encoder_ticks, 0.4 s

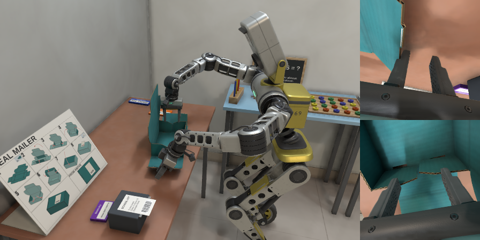R joints 104 17 -110 75 -72 79 -35, 514 -73 842, 0 0 -100, 100 -1 0, 63. L joints 106 64 -122 103 70 -50 49, 526 333 799, 50 0 -87, 0 100 0, 32. Torso joints 282. Base. Camera 361 1294 1565, 7 -88 -47, -100 -8 0
3231,2241,798,2899,1224,2944,1645,63,3259,2775,663,3225,2844,1479,2602,32,282,0,0,2048

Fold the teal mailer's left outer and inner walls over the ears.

3212,2233,794,2884,1230,2943,1630,63,3295,2752,699,3247,2879,1413,2621,72,282,0,0,2048
